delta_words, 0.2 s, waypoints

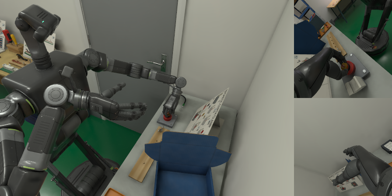R -48 397 469, 77 14 62, 61 14 -78, 96, tips 15 -12 123, 21 106 124, 4 106 125, -13 107 122, -28 104 102. L 136 894 875, 0 100 0, 59 0 80, 19, tips 15 -29 124, 24 -62 125, 7 -64 125, -11 -43 56, -22 -42 51. Base. Camera 962, 0 66 75, 100 0 0

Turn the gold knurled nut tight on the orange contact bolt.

R right 0 tipaway 0t500500500 L right 1 near 1 cw 22 close 15t500498499i500500500m500502499r500500500l501500500 B500500500
